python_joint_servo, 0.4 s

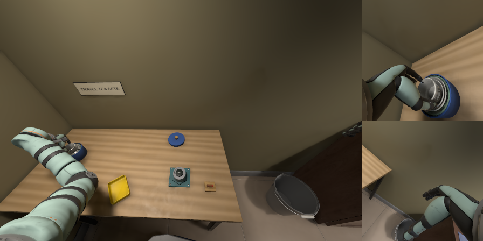R joints 46 126 -30 126 -94 56 -158, 424 -373 339, 0 0 -100, 100 0 0, 81, tips 13 -10 103, 18 89 104, 3 90 105. L joints 42 29 76 76 146 94 123, 415 702 82, -1 0 -100, -74 -67 1, 31, tips 12 -9 104, 12 -68 105, 6 -37 53. Torso joints 205. Base. Camera 170 19 602, 72 17 -68, 20 -98 -4
right.servo_j([0.797, 2.206, -0.517, 2.207, -1.638, 0.972, -2.762])
right.gripper.move(0.081)
right.move_thumb(0.013, -0.010, 0.103)
right.move_index(0.018, 0.089, 0.104)
right.move_middle(0.003, 0.090, 0.105)
left.servo_j([0.733, 0.505, 1.324, 1.319, 2.545, 1.648, 2.141])
left.gripper.move(0.031)
left.move_thumb(0.012, -0.009, 0.104)
left.move_index(0.012, -0.068, 0.105)
left.move_middle(0.006, -0.037, 0.053)
torso.move(0.205)
base.move(0.000, 0.000, 0.000)

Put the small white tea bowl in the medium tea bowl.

left.servo_j([0.731, 0.484, 1.346, 1.308, 2.566, 1.589, 2.145])
left.gripper.move(0.017)
left.move_thumb(0.012, -0.013, 0.104)
left.move_index(0.012, -0.064, 0.105)
